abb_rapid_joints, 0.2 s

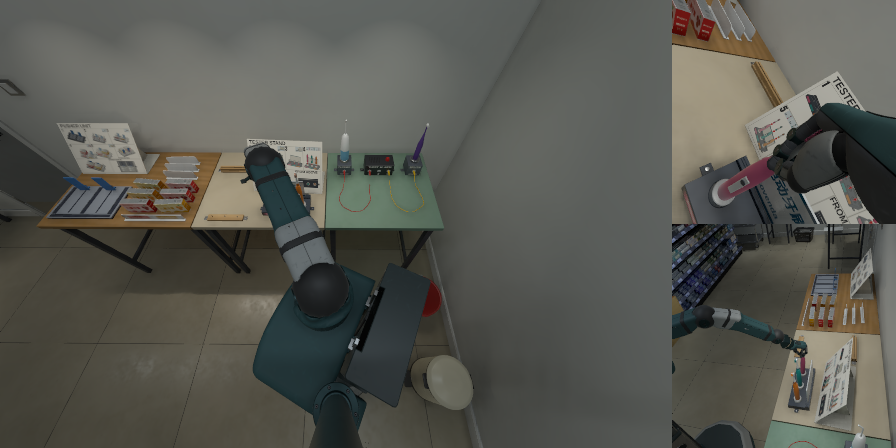R joints 37 76 59 9 -1, 652 -426 216, -1 -1 -100, 81 -59 0, 0, tips 15 48 120, 22 45 122, 4 44 121. Torso joints 937. Base. Head -64 57. Camera -31 111 1055, 24 -48 -84, -90 -44 0
MoveAbsJ [36.9,75.9,58.6,8.6,-0.7], vmax, fine, tool0;
g_MoveTo 0.0;
Set_thumb [15.0,47.8,120.0];
Set_index [22.0,45.4,122.4];
Set_middle [3.6,44.4,121.3];
Set_torso [936.7];
Set_base [0.0,0.0,0.0];
Set_head [-63.8,57.4];

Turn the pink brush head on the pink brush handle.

MoveAbsJ [37.0,75.6,59.2,8.4,-0.9], vmax, fine, tool0;
Set_thumb [17.4,57.3,115.5];
Set_index [21.2,43.8,120.8];
Set_middle [5.5,43.1,119.7];
Set_base [-0.1,0.0,0.0];
